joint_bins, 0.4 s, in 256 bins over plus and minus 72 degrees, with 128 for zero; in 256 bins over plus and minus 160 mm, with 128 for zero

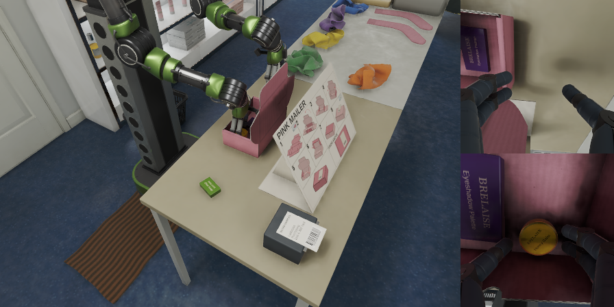R joints -12 7 71 41 -80 84, 466 -66 790, -1 0 -100, 19 -98 0, 62, tips 0 -40 146, 12 39 147, -12 39 147. L joints -20 6 90 -40 -103 -74, 504 150 897, 11 0 -99, -2 100 0, 64, tips 0 41 146, 12 -39 147, -12 -40 147. Torso joints 749. Base. Camera 935 -807 1597, -40 56 -73, 84 54 -5

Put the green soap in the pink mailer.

128 125 148 127 115 138 140 128 128 128 128 128 128 128 128 128 128 128 128 128 128 128 129 128 128 128 128 128 128 128 128 128 128 128 128 128
